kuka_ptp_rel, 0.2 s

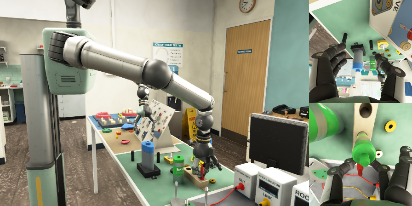R joints 76 26 -106 61 -65 -1 98, 608 -239 59, 0 -1 -100, 88 48 -1, 8, tips 0 -15 144, 23 95 135, 0 11 146, -23 96 135. L joints 70 59 -99 122 -46 -5 -37, 392 122 153, 0 -52 -86, 100 -1 1, 72, tips 0 46 145, 23 -44 147, 0 -44 147, -23 -44 147. Torso joints 926. Base. Camera 289 -1080 525, 13 98 -17, 99 -13 0

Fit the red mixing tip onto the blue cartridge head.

R: PTP_REL {A1 0.17, A2 0.25, A3 0.12, A4 0.51, A5 -0.21, A6 -0.12, A7 0.19}
R: GRIP(0.0)
R: SET_index({index_x 0.0, index_y -4.5, index_z 1.9})
R: SET_ring({ring_x 0.0, ring_y -3.6, ring_z 2.3})
L: GRIP(72.5)
